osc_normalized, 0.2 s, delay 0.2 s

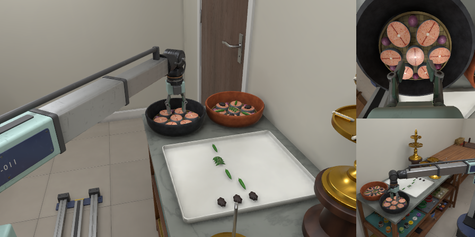R 771 -594 73, 0 0 -100, 1 -100 0, 53. Base. Camera -326 -384 647, 86 -17 -48, -21 -98 -3

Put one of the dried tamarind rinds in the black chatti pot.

[-0.302, -0.019, 0.011, 0.000, 0.000, 0.000, 0.30, 0.000, 0.000, 0.000]
